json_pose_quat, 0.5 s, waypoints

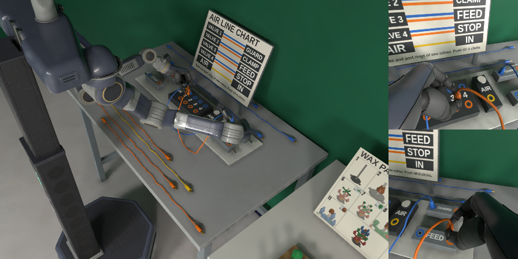R 536 -322 978, 6 57 -82, 100 -8 2, 2, tips 15 35 124, 16 60 125, 7 45 63, -10 43 56, -22 42 51. L 542 -15 994, 0 -59 -80, -100 -4 3, 1, tips 16 -36 123, 18 -60 125, 7 -45 62, -11 -43 55, -22 -42 50. Base. Camera -221 -1030 1980, 45 56 -70, 79 -61 1
{"right": {"position": [0.536, -0.322, 0.978], "rotation": [0.199, -0.700, -0.647, -0.227], "gripper": 0.002, "thumb": [0.015, 0.035, 0.124], "index": [0.016, 0.060, 0.125], "middle": [0.007, 0.045, 0.063], "ring": [-0.010, 0.043, 0.056], "little": [-0.022, 0.042, 0.051]}, "left": {"position": [0.542, -0.015, 0.994], "rotation": [0.226, 0.687, -0.656, 0.217], "gripper": 0.001, "thumb": [0.016, -0.036, 0.123], "index": [0.018, -0.060, 0.125], "middle": [0.007, -0.045, 0.062], "ring": [-0.011, -0.043, 0.055], "little": [-0.022, -0.042, 0.050]}, "base": [0.000, 0.000, 0.000]}

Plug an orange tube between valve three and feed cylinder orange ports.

{"right": {"position": [0.536, -0.322, 0.937], "rotation": [0.200, -0.700, -0.647, -0.228], "gripper": 0.000, "thumb": [0.016, 0.047, 0.120], "index": [0.018, 0.047, 0.121], "middle": [0.007, 0.045, 0.062]}, "left": {"position": [0.551, -0.020, 0.941], "rotation": [0.222, 0.702, -0.639, 0.225], "gripper": 0.000, "thumb": [0.017, -0.053, 0.117], "index": [0.019, -0.041, 0.118], "middle": [0.007, -0.046, 0.061], "ring": [-0.011, -0.044, 0.055], "little": [-0.022, -0.041, 0.051]}}
